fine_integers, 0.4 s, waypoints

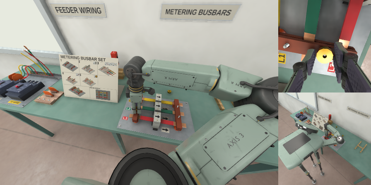R 531 93 80, 0 0 -100, -98 -22 0, 32. Base. Head 12 45. Camera 236 17 503, 69 15 -71, 21 -98 0
53080,9278,7999,-24486,19679,-72,3237,0,0,0,2091,7842

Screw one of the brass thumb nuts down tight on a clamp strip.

53087,9289,7972,-30588,7080,-44,3240,0,-10,-2,2089,7841
